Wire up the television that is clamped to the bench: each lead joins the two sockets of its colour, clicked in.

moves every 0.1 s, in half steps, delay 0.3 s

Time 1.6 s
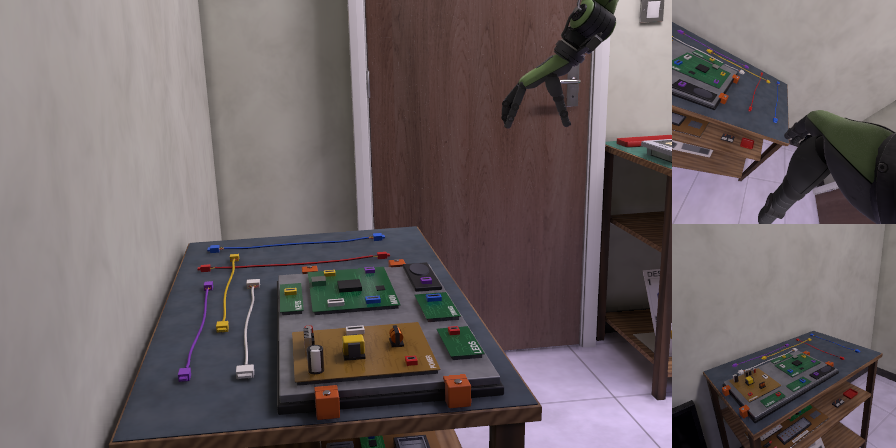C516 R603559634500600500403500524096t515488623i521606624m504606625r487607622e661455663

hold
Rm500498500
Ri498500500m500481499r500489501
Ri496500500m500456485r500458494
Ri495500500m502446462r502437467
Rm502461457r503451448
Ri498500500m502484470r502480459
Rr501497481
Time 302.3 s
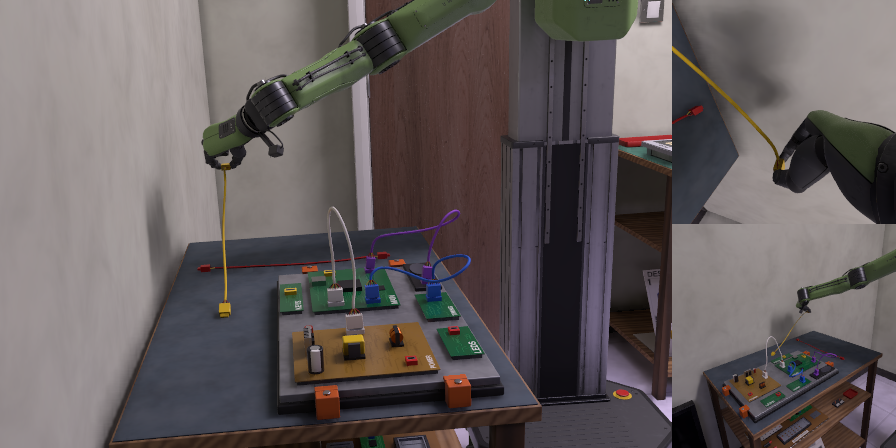C516 R440570625490563577401499488005t515532624i515560625m507545563r490543556e522518638

R500486502e500486500
R500496500
hold
hold
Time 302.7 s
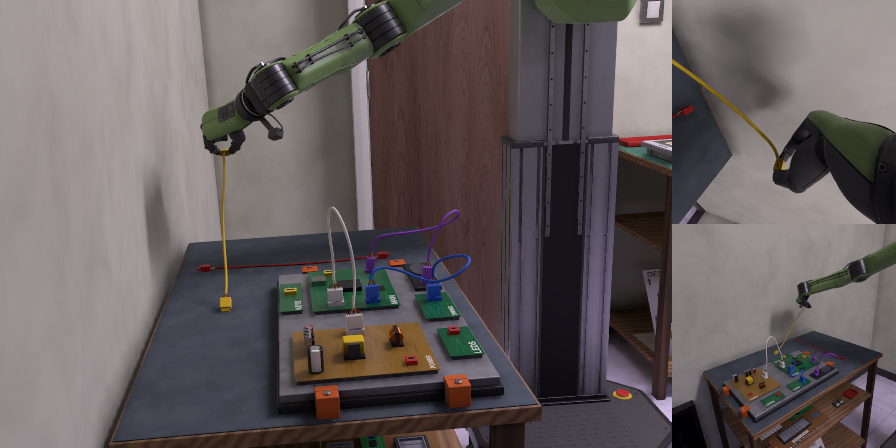C516 R441564625490564576401499488005t515532624i515560625m507545563r490543556e522509638

hold
hold
hold
hold
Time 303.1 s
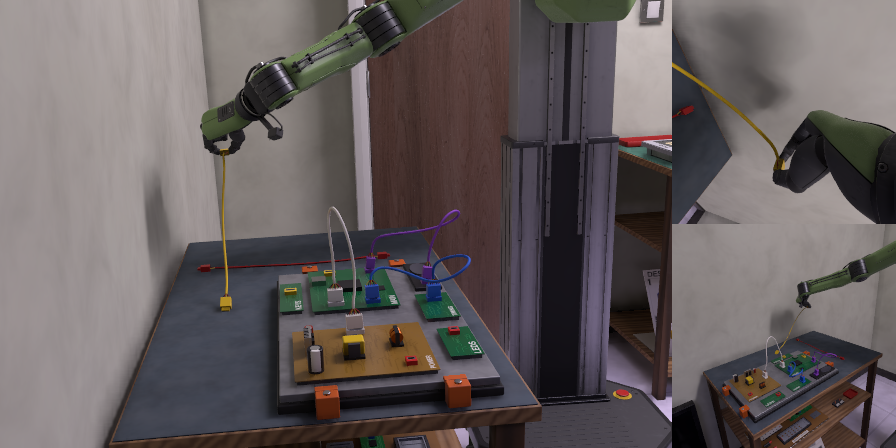C516 R440564625490564576401499488005t515532624i515560625m507545563r490543556e522509638

R502506518506500503500t503519493
R503516541511502505500
R510530574519502508500
R515538598525502511500
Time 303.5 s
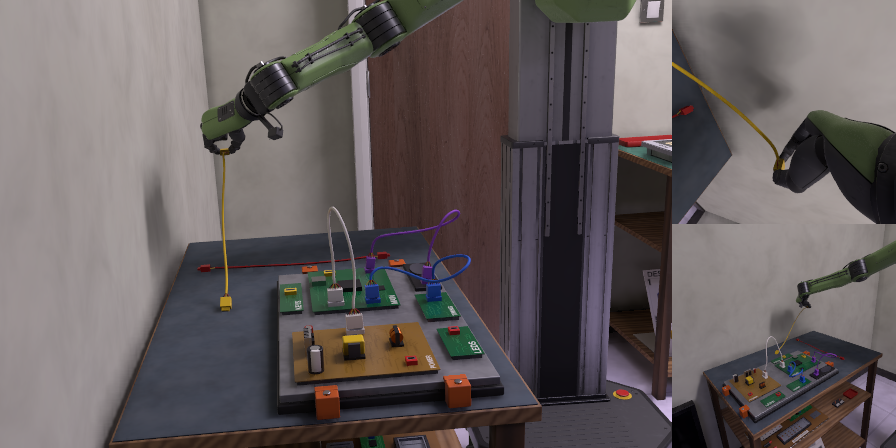C516 R441564626489563577401498488005t515532624i515560625m507545563r490543556e522509639

R524546609527500511500
R534546609525500509500
R553552597521498507500
R571552581518496504500t502518494
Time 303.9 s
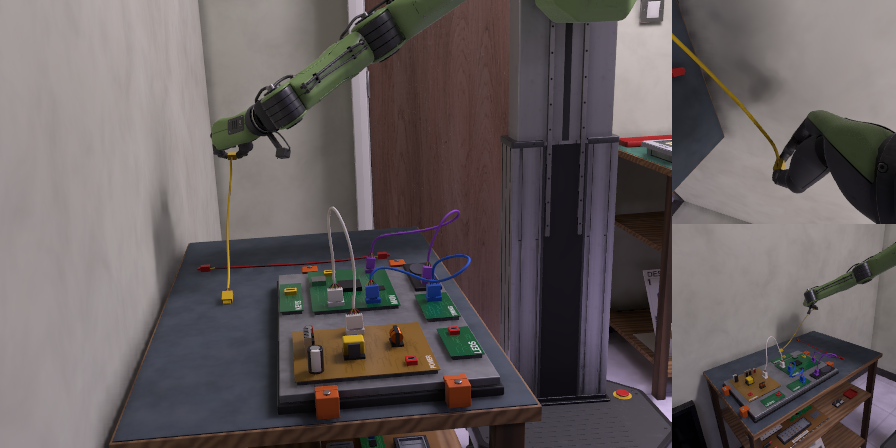C516 R443570641487551585401494488005t516532624i515560625m507545563r490543556e523512647

R593550549510496501500
R607542518500494500500
R614532487490494499500
R615522465484492498500
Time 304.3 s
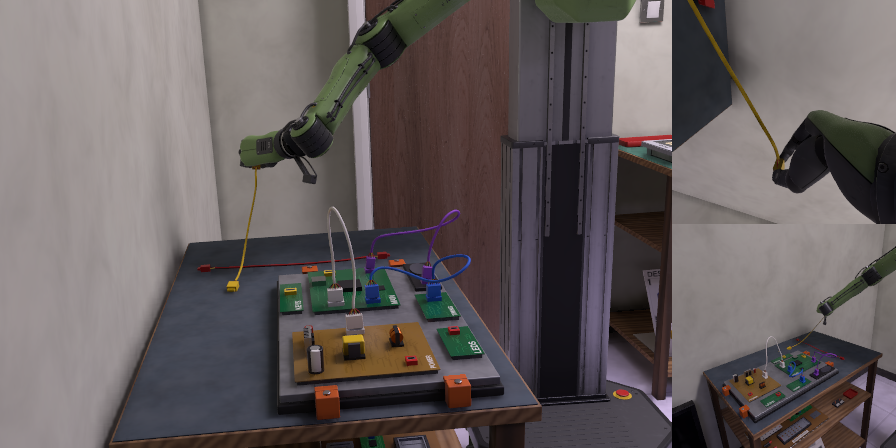C516 R455580660483538591402492485005t516532624i515560625m507545563r490543556e524516663

R611516444476490495500
R605512432468490494500
R596510420462490494500
R589508412457490491500
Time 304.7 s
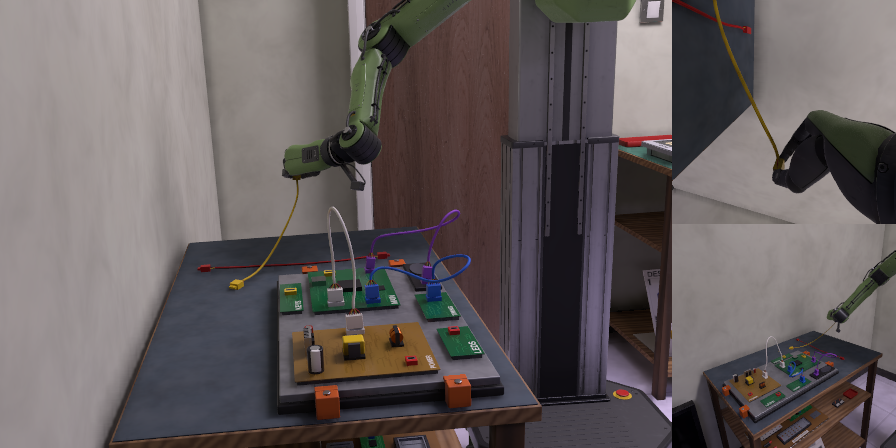C516 R480587655477547585403491478005t515532624i515560625m507545563r490543556e528518675

R578506402451490490500
R568506399447492490500
R556508396443494489500
R543508390441496489500
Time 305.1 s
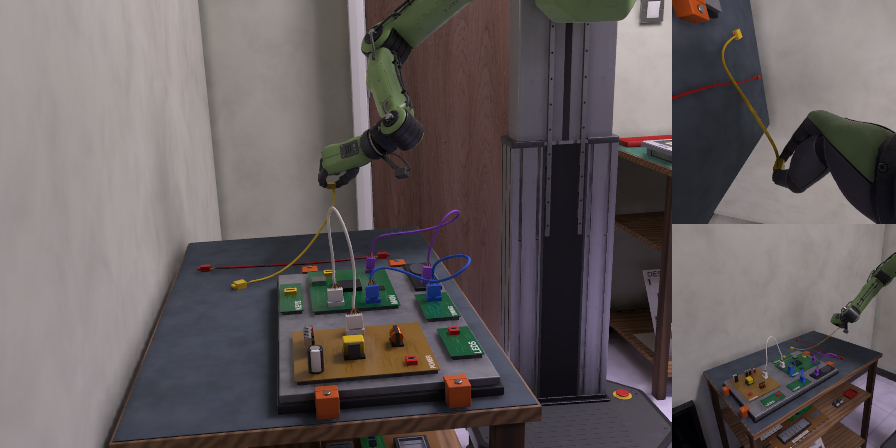C516 R498589638474571565404489474005t516532624i515560625m507545563r490543556e529519677

R525508386439498489500
R505508386437502489500
R485510388437506489500
R468510390437508489500
